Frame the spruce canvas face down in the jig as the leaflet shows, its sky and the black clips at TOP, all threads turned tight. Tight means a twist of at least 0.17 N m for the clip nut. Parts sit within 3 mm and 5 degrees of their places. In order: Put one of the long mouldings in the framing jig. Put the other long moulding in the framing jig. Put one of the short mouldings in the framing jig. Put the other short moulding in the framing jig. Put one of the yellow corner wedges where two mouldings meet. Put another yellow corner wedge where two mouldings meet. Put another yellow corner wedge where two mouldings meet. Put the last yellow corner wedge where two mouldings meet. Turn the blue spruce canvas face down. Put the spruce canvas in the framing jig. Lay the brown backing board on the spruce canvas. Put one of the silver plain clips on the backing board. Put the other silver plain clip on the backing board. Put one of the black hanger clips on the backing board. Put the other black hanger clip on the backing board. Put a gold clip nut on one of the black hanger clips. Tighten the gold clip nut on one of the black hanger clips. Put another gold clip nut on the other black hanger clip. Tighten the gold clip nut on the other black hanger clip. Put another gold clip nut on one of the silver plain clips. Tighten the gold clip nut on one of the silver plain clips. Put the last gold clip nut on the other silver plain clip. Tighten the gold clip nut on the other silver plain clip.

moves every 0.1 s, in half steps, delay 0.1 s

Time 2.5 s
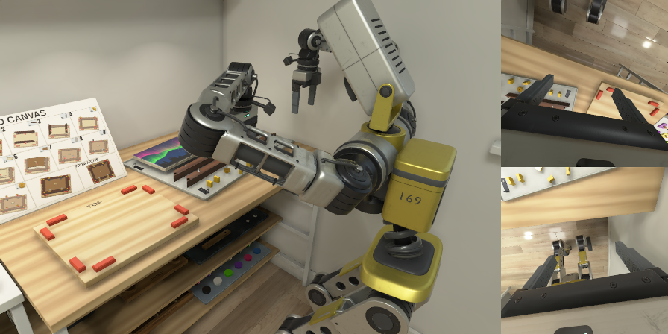C527 R546589533500600500555500584110e613546558 L495605473500600500445500417110e481560403

hold
R500496500 L500496500
R500486500e500486500 L500486500e500486500
R500474500e500472500 L500474500e500472500
R500462500e500462500 L500462500e500462500
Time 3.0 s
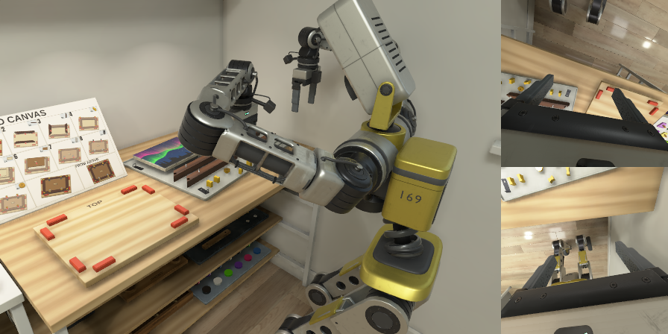C527 R546587533500600500555500584110e613545558 L495602473500600500445500416110e481559403

R500452500e500458498 L500452500e500458500
R500448500e500456498 L500448500e502454502
R500454500e500458500 L500454500e500456500
R500458500e500458500 L500458500e500458500
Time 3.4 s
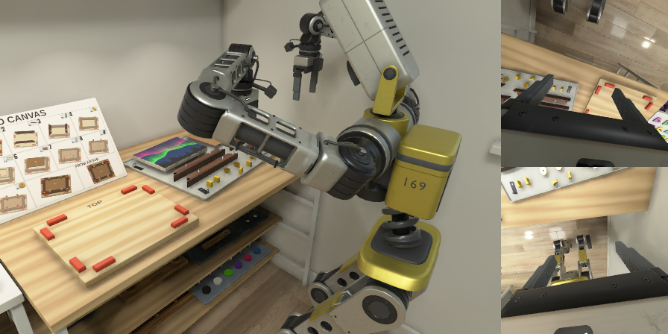C527 R546576533500600500555500584110e613534557 L495591473500600500445500417110e481548403

R500460500e500458500 L500460500e500460500
R500458500e500458500 L500458500e500458500
R500458500e500458500 L500458500e500458500
R500458500e500458500 L500458500e500458500
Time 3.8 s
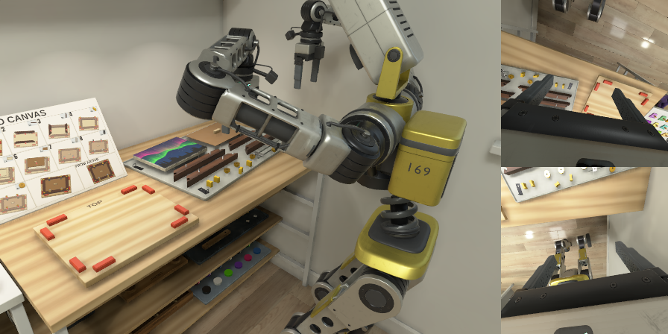C527 R546568533500600500555500584110e613527557 L495583473500600500445500416110e481541403

R500460500e500460500 L500460500e500460500
R500462500e500460500 L500462500e500460500
R500462500e500460500 L500462500e500460500
R500460500e500460500 L500460500e500460500
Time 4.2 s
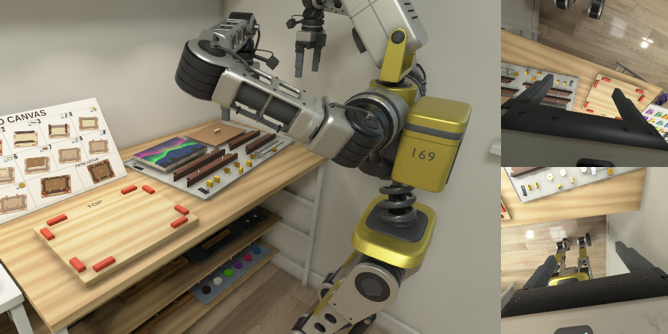C527 R546559533500600500555500584110e613519557 L495575473500600500445500417110e481532403

R500462500e500460500 L500462500e500460500
R500466500e500462502 L500466500e498462500
R500474500e500466504 L500476500e498468500
Re500482502 L500488500
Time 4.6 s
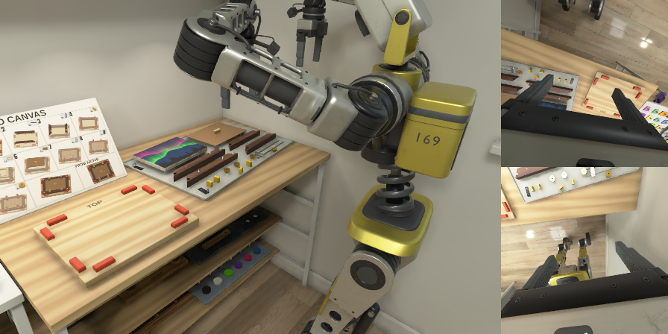C527 R546551533500600500555500584110e613508558 L495566473500600500445500417110e481522403

hold
hold
hold
hold
hold
